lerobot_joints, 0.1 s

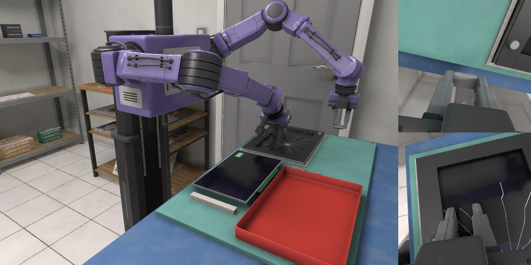R joints 92 1 70 89 -75 -35 4, 401 228 39, 0 65 -76, 100 1 0, 24. L joints 128 25 10 79 -20 -64 -58, 574 380 61, -2 11 -99, -99 -10 1, 33. Torso joints 713. Base. Camera 738 -745 400, -55 76 -35, 81 59 -1
{"right_j1.pos": 92.1, "right_j2.pos": 0.5, "right_j3.pos": 70.5, "right_j4.pos": 89.0, "right_j5.pos": -75.3, "right_j6.pos": -35.1, "right_j7.pos": 4.1, "right_grip.pos": 25, "left_j1.pos": 128.4, "left_j2.pos": 25.5, "left_j3.pos": 9.8, "left_j4.pos": 78.5, "left_j5.pos": -19.7, "left_j6.pos": -64.2, "left_j7.pos": -57.6, "left_grip.pos": 35, "t1.pos": 712.7, "forward.pos": 0.0, "left.pos": 0.0, "turn_left.pos": 0.0}

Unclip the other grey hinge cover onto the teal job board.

{"right_j1.pos": 91.8, "right_j2.pos": 0.3, "right_j3.pos": 70.3, "right_j4.pos": 88.7, "right_j5.pos": -75.1, "right_j6.pos": -35.4, "right_j7.pos": 3.9, "right_grip.pos": 25, "left_j1.pos": 123.7, "left_j2.pos": 25.5, "left_j3.pos": 11.3, "left_j4.pos": 75.4, "left_j5.pos": -21.1, "left_j6.pos": -61.9, "left_j7.pos": -61.4, "left_grip.pos": 0, "t1.pos": 712.4, "forward.pos": 0.0, "left.pos": 0.0, "turn_left.pos": 0.0}
